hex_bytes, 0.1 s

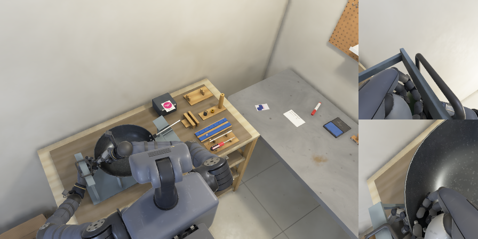R -386 1301 760, -81 49 -33, 5 62 78, 4, tips 16 31 106, 19 58 107, 7 43 68, -10 41 61, -22 40 55. L -390 1300 760, 82 -35 46, 53 14 -84, 0, tips 17 -36 106, 19 -54 107, 7 -44 65, -10 -43 57, -22 -41 52. Base. Camera 1478, 1 78 62, 100 -2 0

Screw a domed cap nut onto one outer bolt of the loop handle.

80180880F7FC7F4729F68800800800800800800800800800800800800800800800800800800800800800FFC800800800800800800800800800800800800800800800800800800
